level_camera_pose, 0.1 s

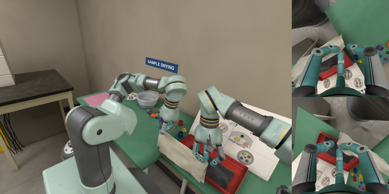R 237 437 380, 9 99 -11, -65 14 75, 12, tips 0 -26 147, 10 3 142, -6 0 143. L 99 437 540, -9 99 11, -64 -14 75, 13, tips 0 27 147, 11 -4 142, -5 0 141. Base. Camera 616, 1 44 90, 100 -3 0
R559609345509599489435514575012t500500500i500500500m500500500 L525609385491599511436486575013t500500500i500500500m500500500 B500500500

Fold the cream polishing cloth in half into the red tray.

R559609345509599489435514575000i494499497m507499496 L524609385491599511436486575000i493501497m507502496 B500498500
